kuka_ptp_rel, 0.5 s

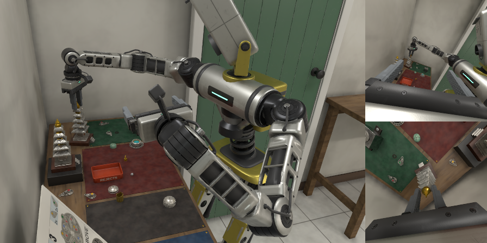R joints 53 78 -42 77 -100 101 -134, 394 -557 180, -2 0 -100, 78 62 -2, 28. L joints 59 31 -20 92 -50 84 -35, 419 89 441, -25 -97 -7, -96 24 12, 110. Torso joints 422. Base. Camera 763 656 750, -54 -70 -46, -81 59 6

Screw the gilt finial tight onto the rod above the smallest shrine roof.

R: PTP_REL {A1 -0.19, A2 -0.01, A3 0.04, A4 -0.01, A5 0.06, A6 -0.16, A7 2.10}
R: GRIP(0.5)
